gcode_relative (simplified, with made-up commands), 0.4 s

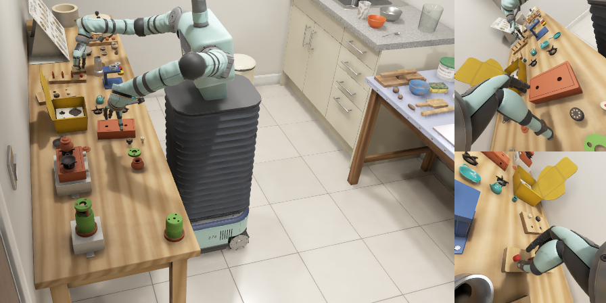R 534 -311 63, 0 0 -100, 62 78 0, 12, tips 13 22 104, 13 56 105, 5 36 62. L 451 251 104, -1 0 -100, -37 93 0, 81, tips 13 10 103, 18 -89 104, 3 -90 105. Base. Camera 606 1881 1164, -29 -75 -59, -95 31 7

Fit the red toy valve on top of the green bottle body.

T1 G91 G1 X1.8 Y2.9 Z-11.0 A0.0 B0.0 C0.0 S12.2
